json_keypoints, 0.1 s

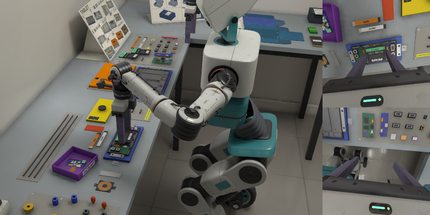R 285 -360 964, 0 0 -100, 0 -100 0, 128. L 369 408 862, 0 0 -100, 6 -100 0, 69. Base. Camera -58 1503 1726, 21 -82 -54, -96 -26 2
{"right": {"points": [285.2, -359.8, 1083.7, 285.3, -285.8, 963.7, 285.2, -433.8, 963.6]}, "left": {"points": [370.0, 407.5, 981.5, 372.2, 363.3, 861.4, 366.8, 452.2, 861.6]}, "base": [0.0, 0.0, 0.000]}

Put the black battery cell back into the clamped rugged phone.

{"right": {"points": [285.2, -359.9, 1083.6, 285.3, -285.9, 963.6, 285.3, -433.9, 963.6]}, "left": {"points": [370.8, 408.1, 979.5, 372.7, 367.0, 859.4, 367.8, 449.7, 859.6]}, "base": [-0.2, 0.0, 0.000]}
